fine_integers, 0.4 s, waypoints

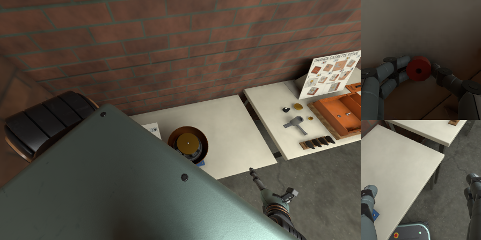R 347 -228 312, 71 -1 -70, -7 -100 -6, 126, tips 0 -75 145, 12 74 147, -12 74 147. L 171 633 18, 0 0 -100, -10 -99 0, 25, tips 0 20 145, 12 -23 146, -12 -21 146. Base. Camera 103 41 916, 39 28 -87, 59 -81 0
34674,-22775,31217,-28710,1349,-11967,12610,0,-7526,14542,1151,7421,14713,-1152,7432,14697,17053,63282,1817,31356,-1587,0,2537,0,2024,14521,1152,-2310,14629,-1151,-2136,14647,0,0,0

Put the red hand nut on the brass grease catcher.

34674,-22772,31219,-28704,1356,-11963,12610,0,-7545,14533,1151,7414,14719,-1152,7424,14703,17076,63351,3300,31357,-1586,4,1061,0,119,13721,1152,-713,14136,-1151,-736,14147,-2,-12,-5
